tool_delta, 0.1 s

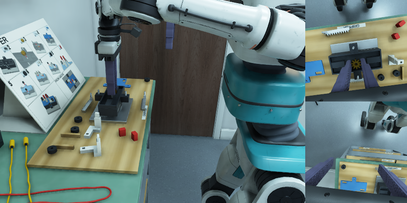R 73 260 1029, 0 100 0, -12 0 -99, 128. L -124 375 826, 1 100 -1, -6 -1 -100, 27. Base. Camera 469, 1 45 89, 100 -3 0

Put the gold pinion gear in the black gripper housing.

R500500500500500500500 L499498502500499501473 B500500500
